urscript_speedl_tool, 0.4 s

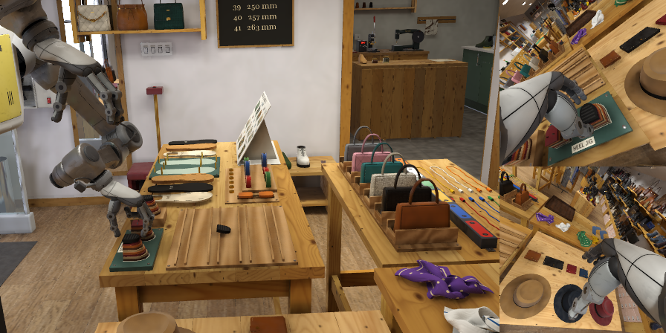R -312 184 961, 0 100 0, 98 0 -22, 104, tips 9 -10 133, 25 112 135, 7 113 135, -11 113 131. L -341 574 1298, 0 100 0, -99 0 -11, 54, tips 13 -16 134, 26 -86 135, 7 -86 135, -11 -43 71. Base. Camera 1521, -1 29 96, 100 3 0

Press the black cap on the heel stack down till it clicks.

speedl(in_tool([0.000, 0.000, 0.000, 0.00, 0.00, 0.00]), a=5) # right
rq_move(0) # right
set_thumb([0.000, 0.000, 0.000]) # right
set_index([0.000, 0.000, 0.000]) # right
set_middle([0.000, 0.000, 0.000]) # right
set_ring([0.000, 0.000, 0.000]) # right
speedl(in_tool([-0.004, 0.082, -0.006, -0.01, 0.00, 0.14]), a=5) # left
rq_move(124) # left
set_thumb([0.000, 0.000, 0.000]) # left
set_index([0.000, 0.000, 0.000]) # left
set_middle([0.000, 0.000, 0.000]) # left
set_ring([0.000, 0.000, 0.000]) # left
set_base([0.000, 0.000, 0.000])
